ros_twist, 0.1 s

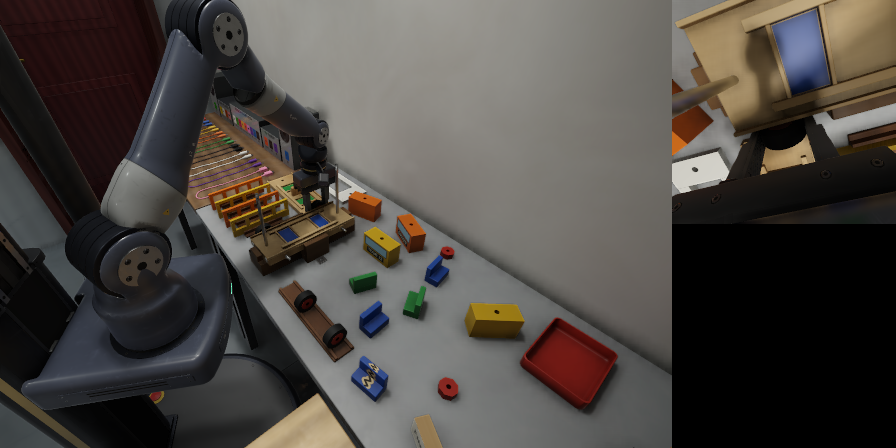R 397 348 52, 0 0 -100, -89 -45 0, 46. Base. Camera 337 -426 594, 12 78 -62, 99 -16 -2

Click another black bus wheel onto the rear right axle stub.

twist: {linear: {x: 0.015, y: -0.027, z: -0.005}, angular: {x: 0.00, y: 0.00, z: 0.00}}
gripper: {position: 0.037}
cmd_vel: {linear: {x: 0.000, y: 0.000}, angular: {z: 0.00}}
